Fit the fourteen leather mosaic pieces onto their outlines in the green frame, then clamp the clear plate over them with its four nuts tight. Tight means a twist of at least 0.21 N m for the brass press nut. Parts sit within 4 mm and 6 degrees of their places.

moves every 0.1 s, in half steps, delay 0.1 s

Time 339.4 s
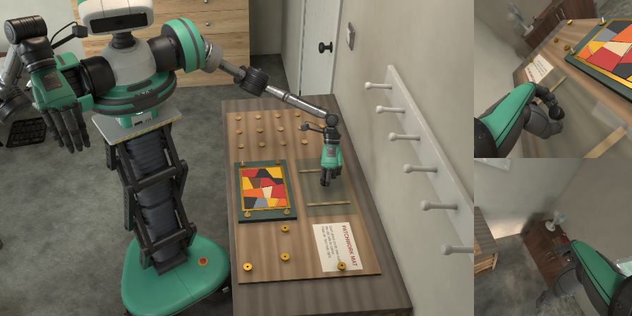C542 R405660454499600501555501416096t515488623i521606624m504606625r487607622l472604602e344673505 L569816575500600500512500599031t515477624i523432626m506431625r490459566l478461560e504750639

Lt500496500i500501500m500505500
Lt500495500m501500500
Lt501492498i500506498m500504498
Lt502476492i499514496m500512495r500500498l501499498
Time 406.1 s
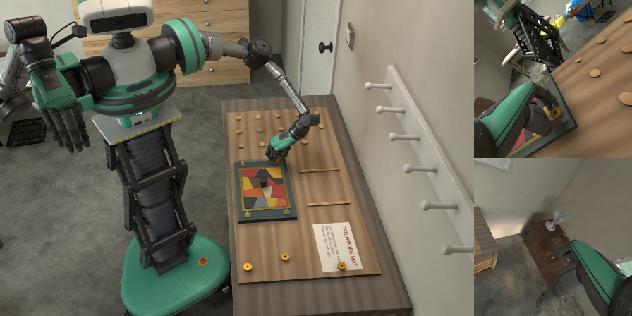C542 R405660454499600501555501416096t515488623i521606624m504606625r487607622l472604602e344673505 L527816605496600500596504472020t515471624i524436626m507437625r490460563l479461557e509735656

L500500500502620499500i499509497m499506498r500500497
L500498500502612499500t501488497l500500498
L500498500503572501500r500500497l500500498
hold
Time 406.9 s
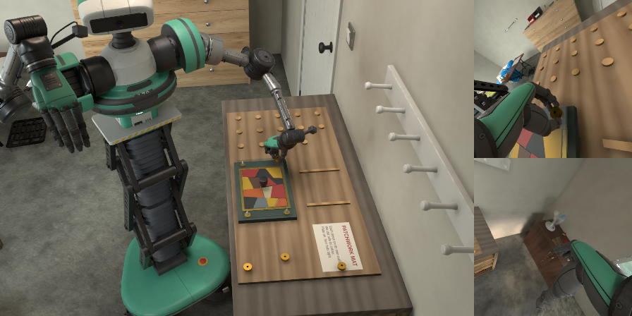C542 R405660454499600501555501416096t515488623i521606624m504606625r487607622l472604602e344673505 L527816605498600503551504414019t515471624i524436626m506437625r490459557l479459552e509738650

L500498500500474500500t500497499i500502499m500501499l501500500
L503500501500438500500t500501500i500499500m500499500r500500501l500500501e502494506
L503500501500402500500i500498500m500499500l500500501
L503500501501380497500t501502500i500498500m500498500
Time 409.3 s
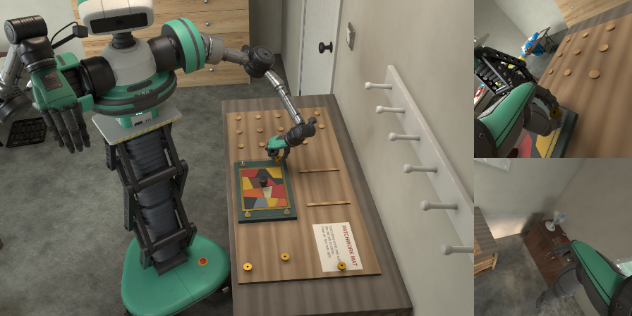C542 R405660454499600501555501416096t515488623i521606624m504606625r487607622l472604602e344673505 L527817605497600502569504428019t516471624i524437625m507436625r490460561l479460555e510737651

L497498499500530500500r500499497l500500498
hold
Lt498491498i499504499m499505499r500499498l500499498
Lt499493498
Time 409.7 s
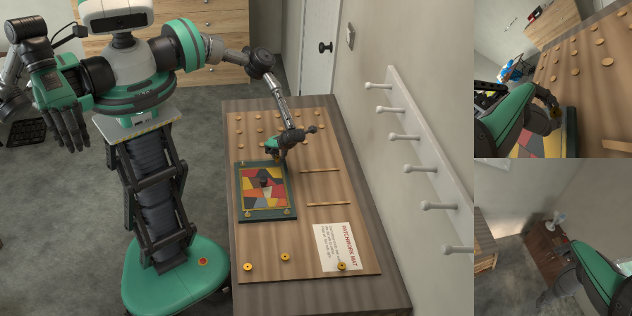C542 R405660455499600501555501416096t515488623i521606624m504606625r487607622l472604602e344673505 L527817605498600503551504414019t516471624i524437625m507436625r490459558l479460553e510737651

L500498500502492499500t500497500i500501500m500502500r500500501l501500500
L500500500500476500500t500501500i500499500m501500500l500501501
L500500500500438500500m501499499
L500500500500400500500t500502500i500498500m500498499
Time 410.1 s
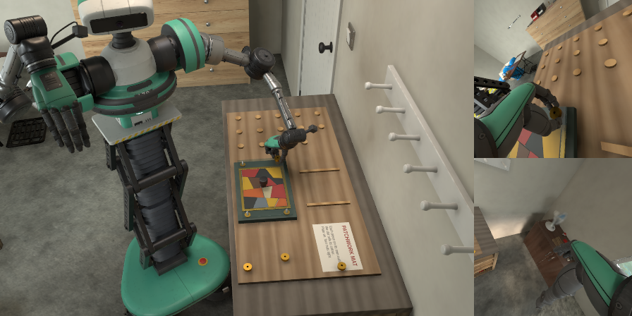C542 R405660454499600501555501416096t515488623i521606624m504606625r487607622l472604602e344673505 L527816605497600503561504421022t516472625i524436626m507434626r490459558l479460553e509737651

L503500501500380500500i500498500
L501500502499376498500t501502500
L499498503499376498500t501501500
L499498503500384500500t500500499i500498500m500499500r500500502l501500502
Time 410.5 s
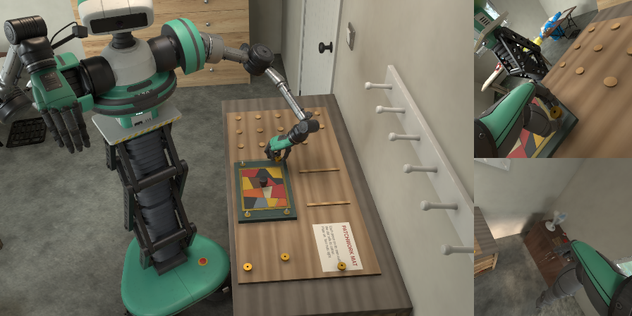C542 R405660454499600501555501416096t515488623i521606624m504606625r487607622l472604602e344673505 L527817605496600500600504504026t516475625i524434626m507433625r490459559l478461553e508732660

L501498502500426500500t499500500r500501503l501501502
L500498500500470500500r500502503l501501503
Lr500501503l500500502
L502500499l500500502
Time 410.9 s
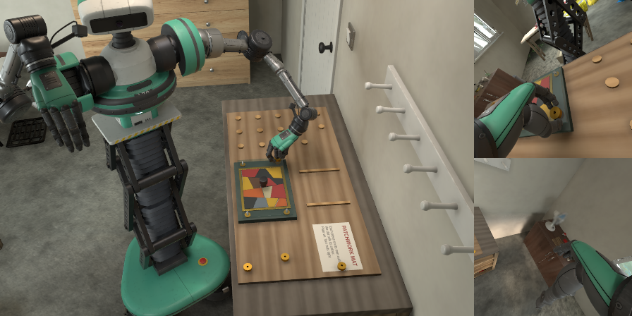C542 R405660455499600501555501416096t515488623i521606624m504606625r487607622l472604602e344673505 L527816606496600499593504537028t515475624i524432626m507432625r491461562l479462556e508726665

Lt500497500i499504500m500502500r500499504l500499503
L498500501500504500500t500494500i499506500m500505500
L498500501500508500500i500506500l500500502
L497500499500516500500t500500499i500501499m500505500
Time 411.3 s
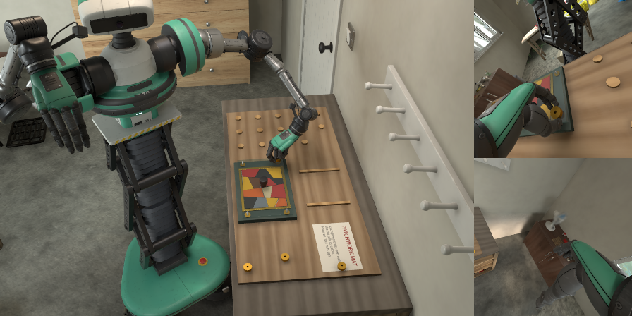C542 R405660454499600501555501416096t515488623i521606624m504606625r487607622l472604602e344673505 L527816605496600499594504535023t515473625i524435626m507435625r491460566l479461559e508726665

L497500499500530500500t500497499i500503499m499500500
L500500500498564501500t500491498i499505499m499502499r499500499l500500499
L502500499498598501500t501486497i499506499m500503498r500500497l501500497
L501500497500616500500t501488497r500500497e508540441
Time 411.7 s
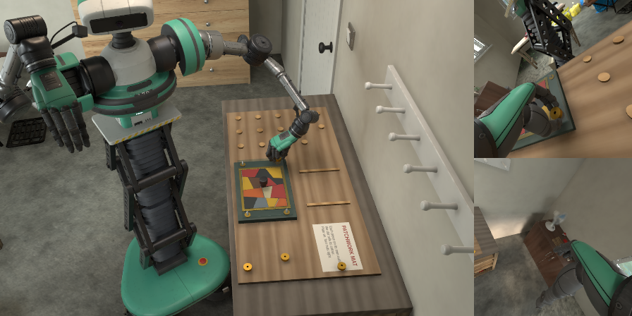C542 R405660455499600501555501416096t515488623i521606624m504606625r487607622l472604602e344673505 L527816606496600499600504503021t515472624i524436626m506436625r490460566l478461559e508734659

L501500497502620499500t500488497i499508498m500504498r500500497l501499497
L499498498502620499500t500487496m500505498r500500497l501499497
L499498498500612500500i499509497r500500497
L500500500501572502500r500500497l500500498e508494488
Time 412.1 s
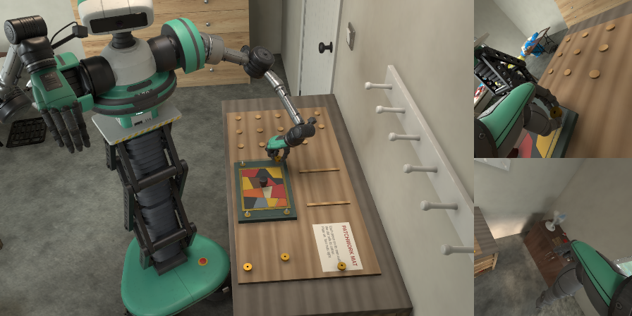C542 R405660454499600501555501416096t515488623i521606624m504606625r487607622l472604602e344673505 L527817605497600502569504427020t516471624i524436626m506436625r490460561l479460555e509737651

L500498500500530500500t500488497r500500497l500500498
Ll500500498
L500498500500500500500
Lt500490498i498507499m500504499r500499499
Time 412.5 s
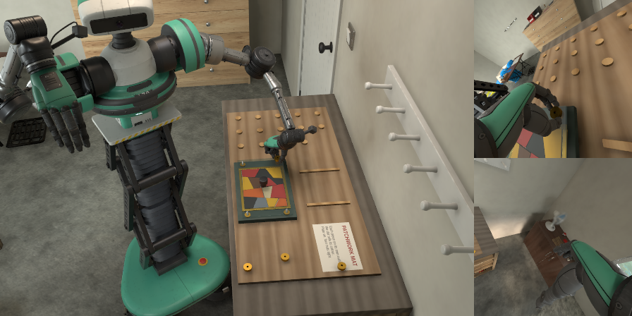C542 R405660455499600501555501417096t515488623i521606624m504606625r487607622l472604602e344673505 L527817605498600503551504414020t515471624i525436626m506436625r491460558l479460553e510736650

L500498500500490500500t500497499i499502499m500501499r500499500
L500498500500476500500t500501500i500499500m500499500r500500501l500500501
L500500500500438500500t500501500m500499500
L500500500500402500500t501501500i500498500m500498500
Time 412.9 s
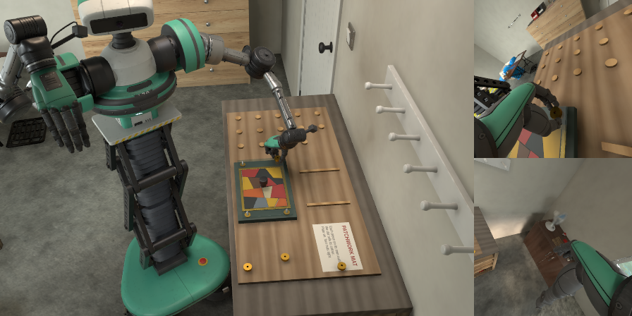C542 R405660454499600501555501416096t515488623i521606624m504606625r487607622l472604602e344673505 L527816605497600502568504426023t515473624i525435626m506435625r491460559l479460553e510736651

L501500502502380499500t501502500i500498500m500498500
L501500504502376499500m500498500
L499500503499376498500m500499500
L499498503499384498500i500498500r500500502l500500502
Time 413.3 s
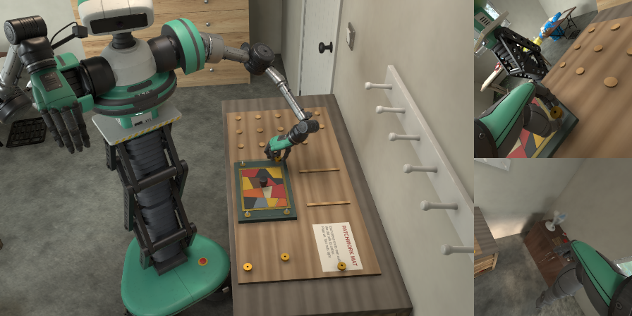C542 R405660454499600501555501416096t515488623i521606624m504606625r487607622l472604602e344673505 L527817605496600500600504503027t515475624i525433626m506433625r491460559l479460553e509731660

L500496500500424500500i500499500l500501502
Ll500501502
L499500498498494501500r500500502l501501502
Li499500499m500499500l500500502
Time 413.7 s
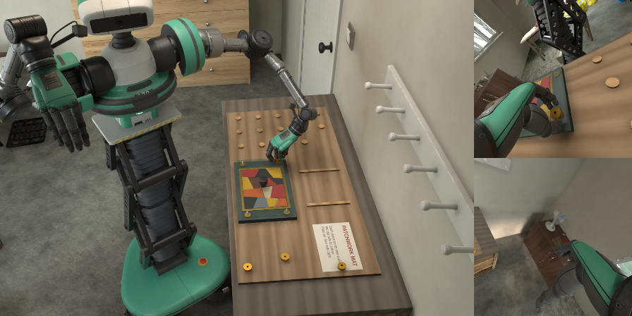C542 R405660455499600501555501416096t515488623i521606624m504606625r487607622l472604602e344673505 L527816605496600499593504536027t515475624i525432626m506433625r491460561l479461555e509725665

Lr499500502l500500502
Lt500497500i499504500m500502500r499500504l500500503
L501500502500502500500t500495500m500505500
L499500503500506500500i500504500
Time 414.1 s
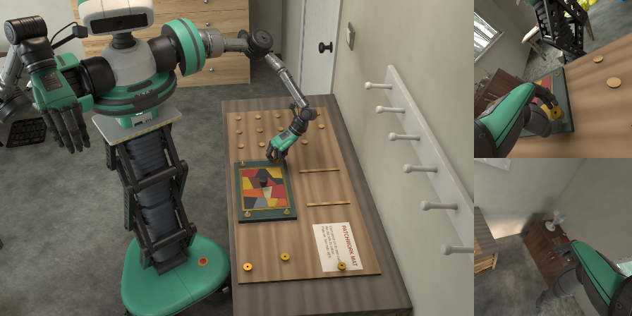C542 R405660454499600501555501416096t515488623i521606624m504606625r487607622l472604602e344673505 L527816605496600499593504536025t515474624i523434625m506433625r490460565l479461559e509725665

L498500501500516500500t500501500i500501500m500505500
L500500500500532500500t500496499i500503499m500501499
L500500500500566500500t501490498i500504499m500502499r500499498l500499498
L500500500500598500500t501485496i499506498m500504498r500500497l501500497
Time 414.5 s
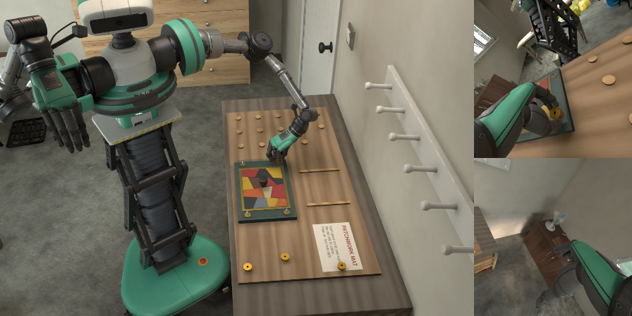C542 R405660454499600501555501416096t515488623i521606624m504606625r487607622l472604602e344673505 L527817606496600499599504512021t516472625i524437625m506436625r490460566l479461559e509730661

L501500497500614500500t500486496m500505498r500500497l501499497
L499500496500618500500i499506499m500506498r500500497l501499497e508526449
L497498497500620500500r500500497
L497498499501614502500t499488497r500500497l500500498
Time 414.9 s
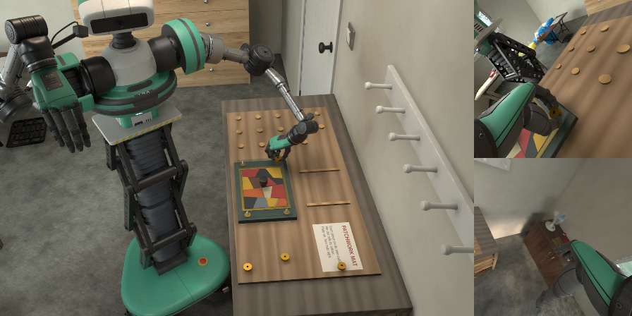C542 R405660454499600501555501416096t515488623i521606624m504606625r487607622l472604602e344673505 L527817606497600502576503435019t517471624i524437625m507436625r490460561l479460555e510736652

L497500499501574502500r500499497l500500498
hold
L497498499500506500500r500499497l500499498
hold
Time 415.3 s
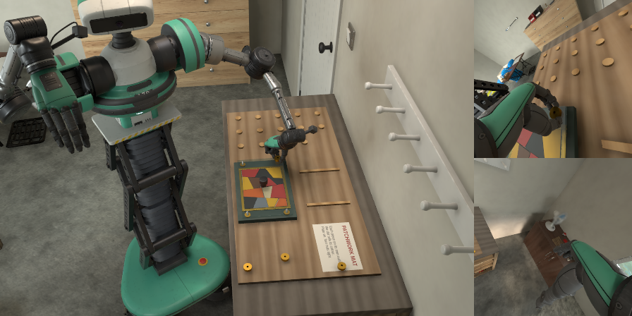C542 R405660454499600501555501416096t515488623i521606624m504606625r487607622l472604602e344673505 L527817605498600503551504414019t517471624i524437626m507436625r490459558l478460553e510737650

L497500499500498500500t499490497i499504498m499505498
L497500499500490500500t499497499i500501499m500502499r500500501l500500501
L497498499500478500500t500501500i500499500m500499500
L498498501500444500500t500501500l500501501
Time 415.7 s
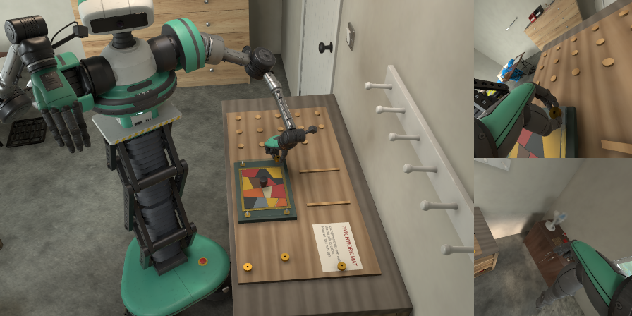C542 R405660454499600501555501416096t515488623i521606624m504606625r487607622l472604602e344673505 L527817605498600503555504417021t516472624i524436625m507435625r490459558l478459553e510737650

L500500500499408498500t500502500i500498500m500498500
L503500501501390497500t500502500i500498500m500497500
L501500502500386500500t500502500i500498500m500498500
L501500504500386500500
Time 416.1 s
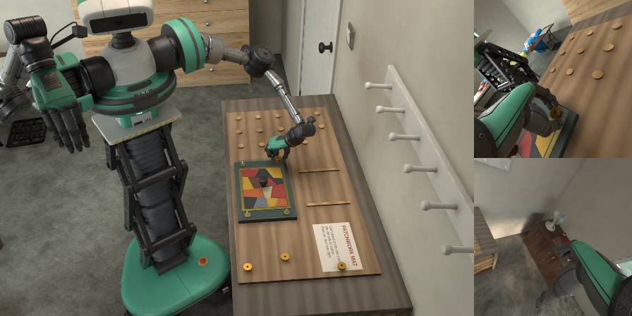C542 R405660454499600501555501416096t515488623i521606624m504606625r487607622l472604602e344673505 L527817605496600501597504475027t516475624i524433625m507432625r490459558l478460553e509735656

L501498502500394500500
L500498500500432500500i500499500r500500502l501500502
L500498500497472499500t499499500
hold
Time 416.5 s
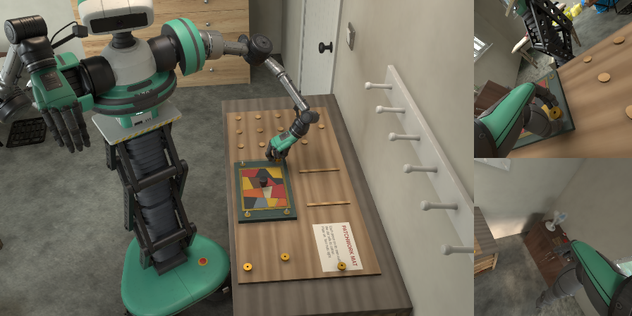C542 R405660455499600501555501416096t515488623i521606624m504606625r487607622l472604602e344673505 L527817605496600499596504526028t516475624i524432626m507432625r490459560l479460555e508728663

Lr500500502l500500502
L500500500500502500500t499497500i500504500m500503500r500501506l500501505
L500500500500504500500t499495500i500506500m500505500
L498498501500506500500t500495500i500506500m500505500
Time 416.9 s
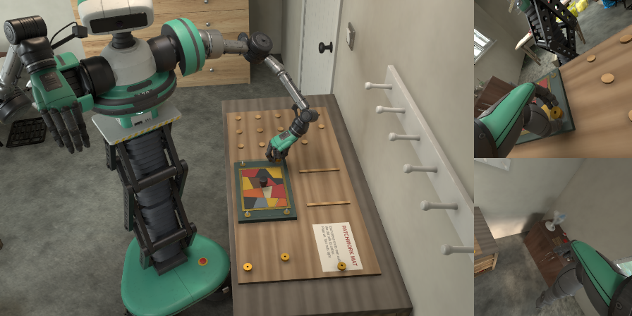C542 R405660454499600501555501416096t515488623i521606624m504606625r487607622l472604602e344673505 L527817605496600499597504525023t515473625i524435626m507435625r490460565l478461559e508728663

L498498501500516500500t500500499i500501500m500505500
L500500500500530500500t500497499i499503499m500501499
L500500500500560500500t501491498i499505499m500502499r500500499l501500499e506530465
L501500502500590500500t501486497i499507498m500504498r500500497l501500497
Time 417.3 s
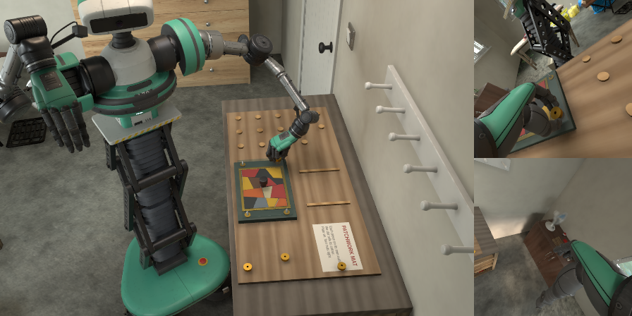C542 R405660454499600501555501416096t515488623i521606624m504606625r487607622l472604602e344673505 L527817605496600499599504510021t515473624i524436626m507437625r490460566l478461560e508731660

L502500499500606500500t501485496i499508498m499506498
L500500500503608501500r500500497l501500497
L500498500502608499500i499509497r500500497l501500497
L500498500500602500500r500500497
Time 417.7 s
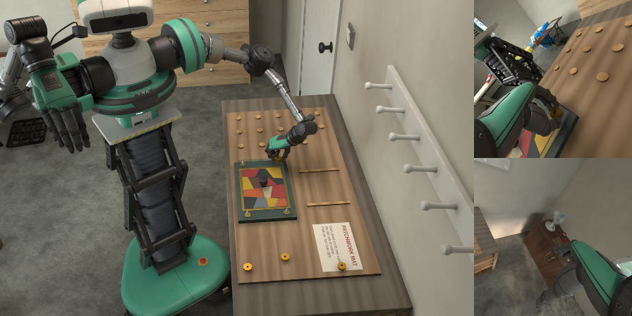C542 R405660454499600501555501416096t515488623i521606624m504606625r487607622l472604602e344673505 L527817605497600502580504440019t515471624i524436626m506437625r490460562l479461556e509737651

L500500500500566500500
Lr500500497l500500498
Lt501489497i498507498m501505498l500500498
Lt500491498i498506498m501504498
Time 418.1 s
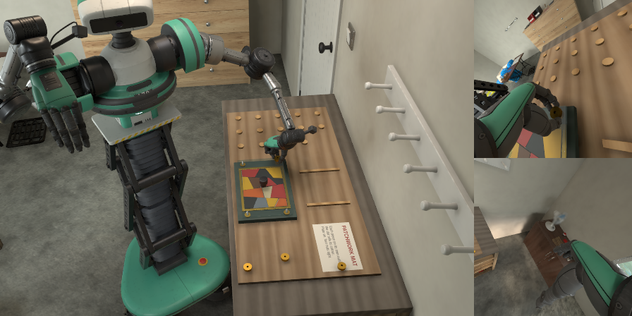C542 R405660454499600501555501416096t515488623i521606624m504606625r487607622l472604602e344673505 L527817605498600503551504414019t515471624i525437625m505437625r491460559l479461554e510737650

Lt500493499i499504499m500503499l500499499
L500498500500492500500t500498500i500502500m500501500l500500501
L500498500500476500500t500500499i501500500m499500500r500500501
L501500502500438500500t500501500i500499500m500499500
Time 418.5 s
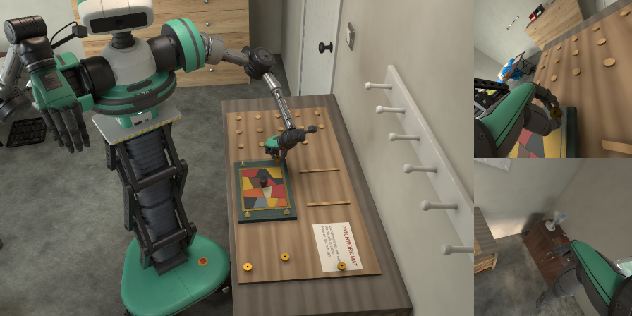C542 R405660454499600501555501416096t515488623i521606624m504606625r487607622l472604602e344673505 L527816605498600503557504418021t514472625i525436626m506436626r491460558l479461553e510737651

L501500502500400500500t501502500i500498500m500498500
L501500502500380500500t501502500i499498500m500497500
L501500502500376500500t501502500i500498500e498466548
L499500503500376500500t500501500i500497500m500498500r500500501
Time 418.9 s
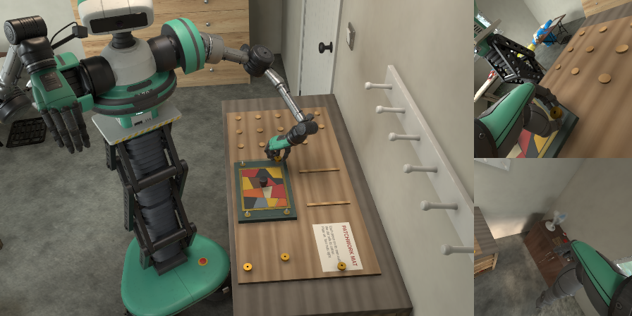C542 R405660454499600501555501417096t515488623i521606624m504606625r487607622l472604602e344673505 L527817606496600500600504492027t515475624i525433626m505433626r491461559l479461554e509734657

L500498500499384498500i499498500r500500502l500500502
L500496500500424500500t500499500m501499500
Lr500500502
L499500498498494501500r500500502l500500502
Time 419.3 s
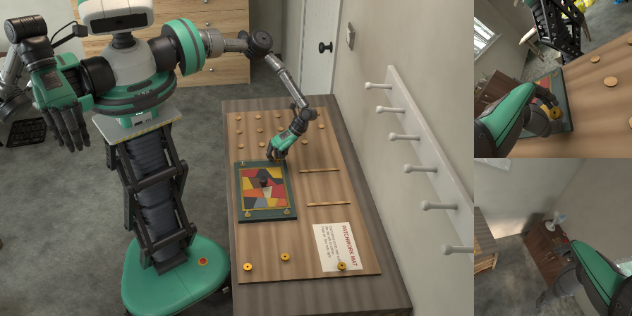C542 R405660455499600501555501416096t515488623i521606624m504606625r487607622l472604602e344673505 L527816606496600499593504536028t515474624i524432626m506432626r491461561l479461556e509725665

hold
Lr499500502l500500502
Lr499500502
Lt500497500i500505500m500504500r500499503l501500502
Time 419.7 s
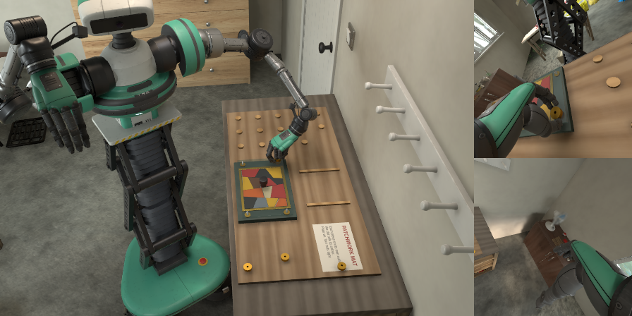C542 R405660454499600501555501416096t515488623i521606624m504606625r487607622l472604602e344673505 L527817605496600498593504536027t515474624i524432626m506432626r490461564l478461558e509725665

Lt500495500i500507500m500506500r500499502
Lt500495500i500507500m500506500
L500498500t500500499i500508499m500501499
Lt501486496i499508497m500507497r500500499l500500499
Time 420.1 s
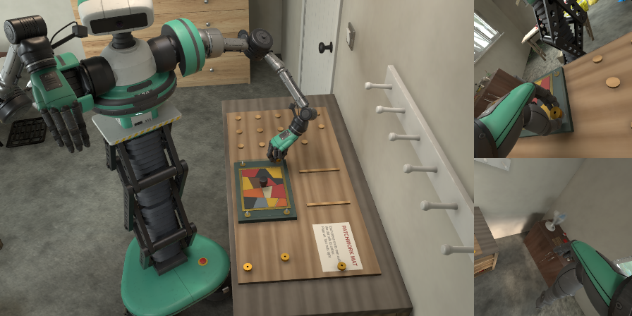C542 R405660454499600501555501416096t515488623i521606624m504606625r487607622l472604602e344673505 L527816606496600498593504536020t515473624i525439626m506436625r490460565l479461559e509725665

Lt503471490i497513495m499513494r500500497l500500498
L500500500499502498500t503469489i497514495m499514494l500500497
L500498500500506500500t503473490i497513495m499513494r500500497
L500498500500512500500r500500497l501499497
L499498498500522500500t503473490r500500497
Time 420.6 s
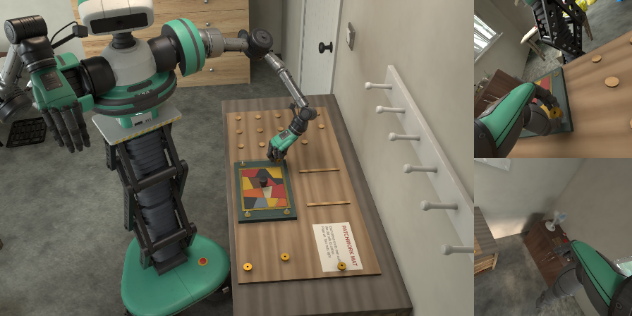C542 R405660455499600501555501416096t515488623i521606624m504606625r487607622l472604602e344673505 L527817606496600499594504533018t515471624i524438626m506437625r490460562l479461556e509726664

L499498498500530500500i498514495r500500497l501499498
L499498498500534500500t501473490r500499497l500500498
L500498500500536500500t501470488i498516494m500514494l500500498
L500498500500536500500t501467485i497518493m500516493r500499498l500500498
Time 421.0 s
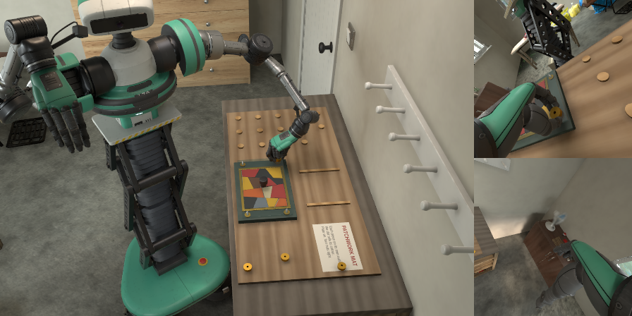C542 R405660454499600501555501416096t515488623i521606624m504606625r487607622l472604602e344673505 L527817606496600499599504513018t517471624i524438626m506437625r490459558l479460553e509730661

L500498500500536500500t502464483i496519492m500518491l500499499
L499498498500534500500r499499499l500499499
L499498498502532499500t502465484r499499499
L499498498500522500500l500499499
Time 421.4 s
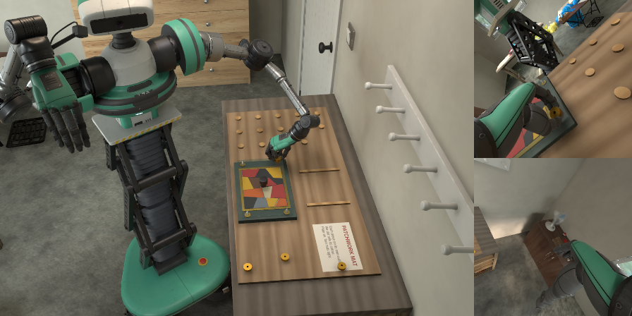C542 R405660454499600501555501416096t515488623i521606624m504606625r487607622l472604602e344673505 L527817606496600500599504485018t516470624i523438626m508437625r490458557l478459551e509734658

hold
hold
L499498498500514500500
L499498498500528500500
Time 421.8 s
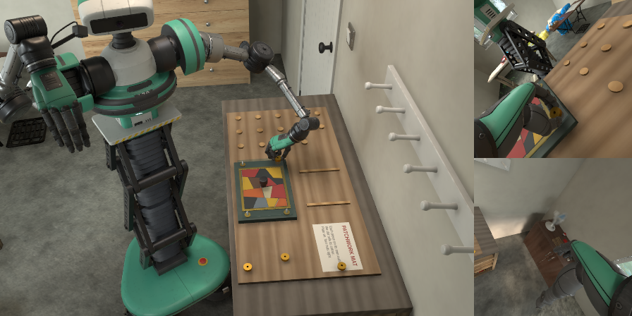C542 R405660455499600501555501416096t515488623i521606624m504606625r487607622l472604602e344673505 L527817606496600500598504480018t516470624i523438626m508437625r490458556l478458551e509734657

L499498498500536500500
L499498498500536500500
L499498498500538500500
L499498498500538500500
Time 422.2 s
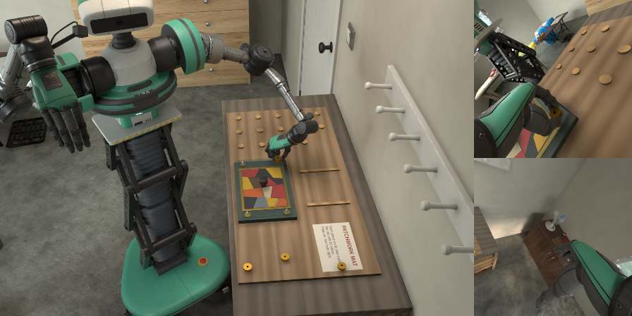C542 R405660454499600501555501416096t515488623i521606624m504606625r487607622l472604602e344673505 L527817606497600501590504457018t516470624i523438626m508437625r490458556l478458551e509736654

L500498500500538500500
L500498500500534500500
L497498499502522499500
hold
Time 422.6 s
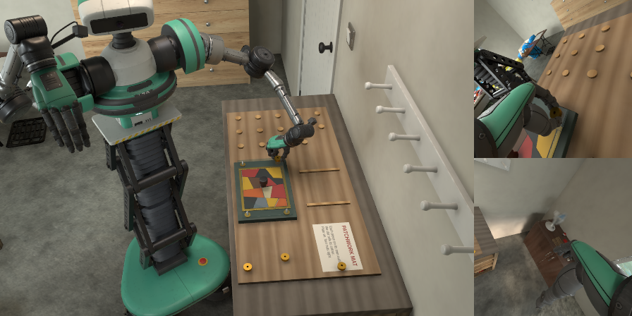C542 R405660454499600501555501416096t515488623i521606624m504606625r487607622l472604602e344673505 L527817606497600502577503436018t516470624i523438625m508437625r490458556l478458551e509737652

hold
L500498500501512502500
L500498500501524502500
L498498501500530500500
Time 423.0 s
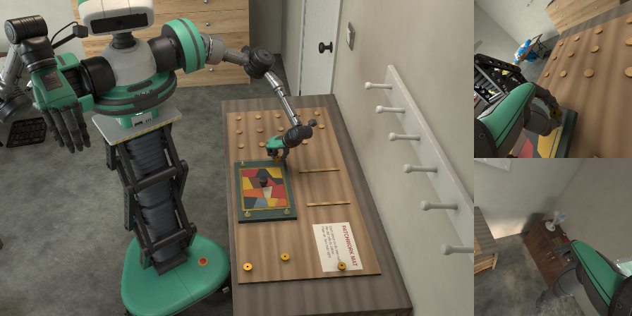C542 R405660455499600501555501416096t515488623i521606624m504606625r487607622l472604602e344673505 L527817606497600503572504431018t516470624i523438626m508437625r490458556l478458551e509737651

L498498501500530500500
L498498501500530500500t500464484i498518493r500499499
L498498501500528500500
L498498501500518500500
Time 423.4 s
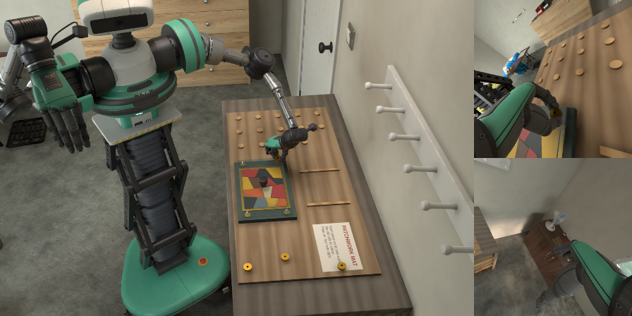C542 R405660454499600501555501416096t515488623i521606624m504606625r487607622l472604602e344673505 L527817606498600503554503416018t517470624i523438626m508437625r490457556l478458551e510737651

hold
hold
Lt499472489i498513495m498514494
Lt499490497i500505498m499505498
L498498501500490500500t500501500i500499500m500499500
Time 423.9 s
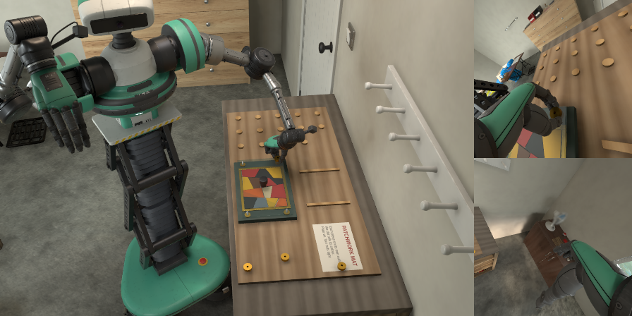C542 R405660454499600501555501416096t515488623i521606624m504606625r487607622l472604602e344673505 L527817606498600503552504414019t517471624i524438625m508437625r490457556l478458551e510737651

L500498500500472500500t500501500i500499500
L500500500500436500500t500501500i499498500m501498500
L500500500500402500500t500501500i499498500m500498500
L501500502500384500500t500504500i499494500m500495500r500501502l500501501
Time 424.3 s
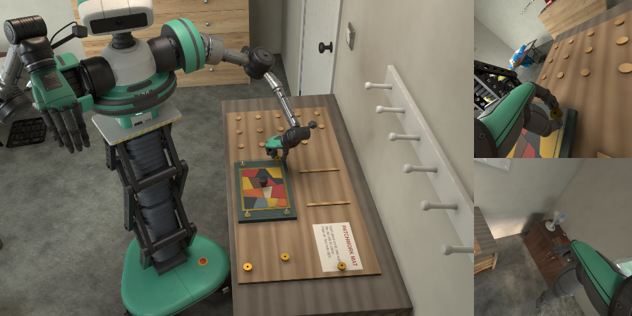C542 R405660454499600501555501416096t515488623i521606624m504606625r487607622l472604602e344673505 L527817606497600502582504443024t516474625i523435626m508434625r490457556l478458551e509737653

L503500501499378498500t499503500i500495500m499496500e497464546
L501498502499378498500i501497500m499498500r500500505l501502505
L501496502499386498500t499500500m499500500r500501504l501501503
L498498501498426501500t499499500m499501500r500501507l501501506
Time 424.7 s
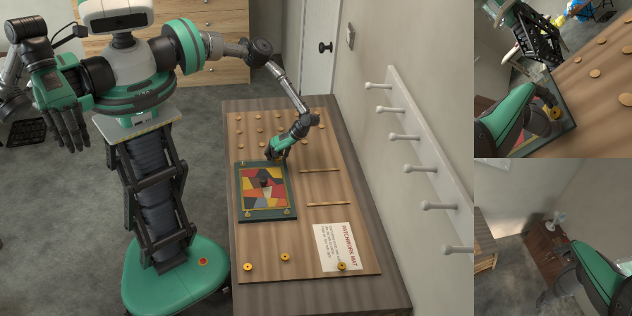C542 R405660455499600501555501416096t515488623i521606624m504606625r487607622l472604602e344673505 L527816606497600500595503531031t515477625i524431626m507431625r490459561l479460555e508728663

L500498500498470501500
Lt500499500r500501503l500501504
Lr500500502
Lr500500501
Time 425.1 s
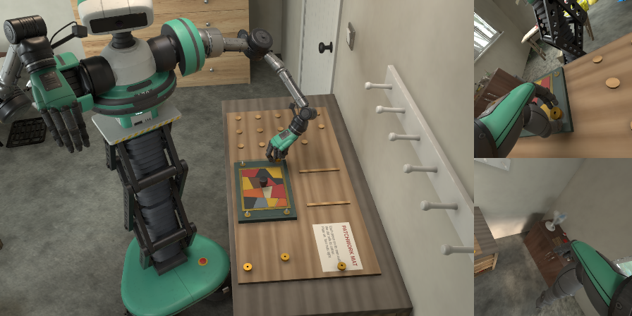C542 R405660454499600501555501416096t515488623i521606624m504606625r487607622l472604602e344673505 L527816606496600499593504536030t515476625i524431626m507431625r490460566l478461559e508725665

hold
hold
hold
L500500500t500494500i500506500m500505500
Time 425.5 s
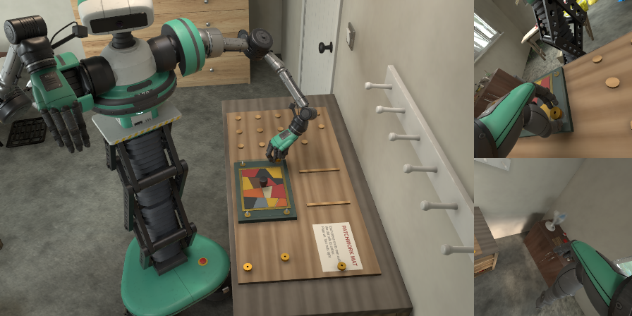C542 R405660455499600501555501416096t515488623i521606624m504606625r487607622l472604602e344673505 L527816606496600498593504536029t515475625i524431626m507431625r490460566l478461560e508725665

L500502500
Lt500494500i500506500m500506500
Lt500500499i500506500m500501500
Lt501485496i499507498m499506498r500500499l501500499
Lt503471489i497513495m499513494r500500497l501500497
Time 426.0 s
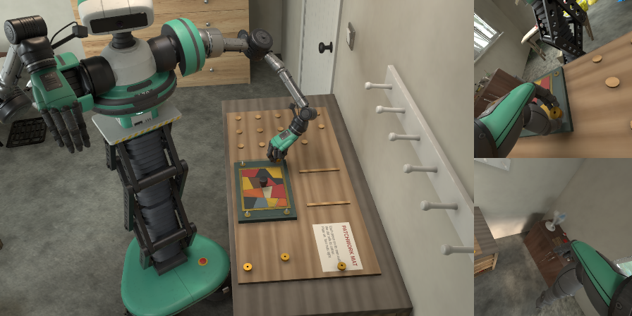C542 R405660454499600501555501416096t515488623i521606624m504606625r487607622l472604602e344673505 L527817606496600499593504536021t515473625i525437626m506436626r490460566l479461559e508725665

L500500500500506500500t505461482i496518492m499517491
L500500500500512500500t505462483r500500497l501500497
L500498500500522500500i497519492m499517492r500500497l501499497
L498498501500530500500
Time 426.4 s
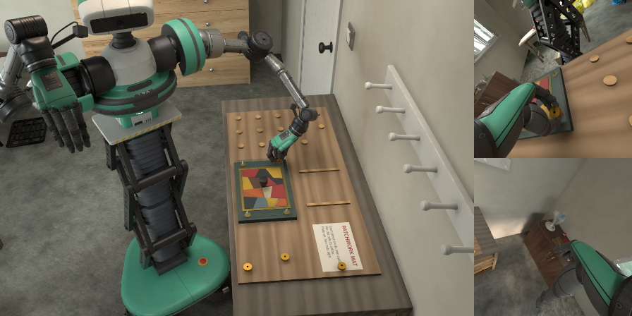C542 R405660454499600501555501416096t515488623i521606624m504606625r487607622l472604602e344673505 L527817606496600499597504525018t515470624i523437626m505438625r490460561l479461555e508727664

L498498501500536500500i498520492r500500497l500500498
L498498501500536500500m501515493l500500498
L500498500500536500500t503463483r500499497l500500498
L498498501500536500500
